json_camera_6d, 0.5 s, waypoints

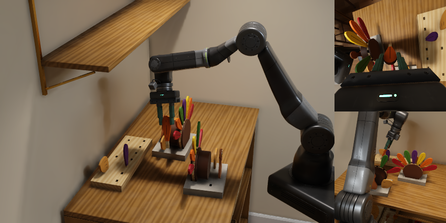R -3 41 1770, 7 100 4, -91 4 41, 35. Base. Camera 1046, -2 -90 -44
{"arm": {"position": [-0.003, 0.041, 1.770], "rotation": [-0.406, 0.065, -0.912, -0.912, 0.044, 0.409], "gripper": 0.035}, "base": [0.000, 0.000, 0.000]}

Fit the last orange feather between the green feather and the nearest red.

{"arm": {"position": [0.050, 0.007, 1.797], "rotation": [-0.843, -0.069, -0.533, -0.537, 0.142, 0.832], "gripper": 0.026}, "base": [0.000, 0.000, 0.000]}
